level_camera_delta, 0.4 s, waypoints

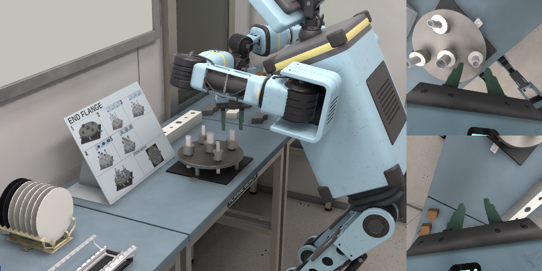R 134 742 2217, 0 100 -1, -95 -1 -31, 44. L 95 766 1983, 0 100 0, 100 0 8, 49. Base. Camera 908, 0 37 93, 100 1 0

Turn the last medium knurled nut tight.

R500500500 L486480366 B500500500
